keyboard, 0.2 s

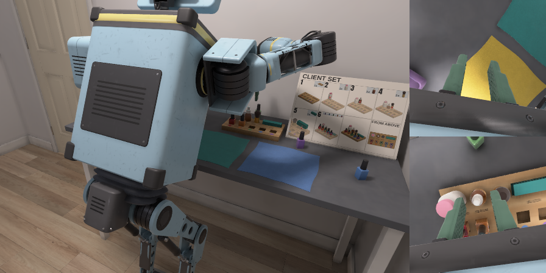R 230 372 1156, 13 95 27, 90 0 -44, 36. L -124 319 1148, 40 92 -1, -4 0 -100, 31. Base. Camera 1314, 0 45 89, 100 -1 0

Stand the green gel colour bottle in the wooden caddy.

R> d21 f6 w30
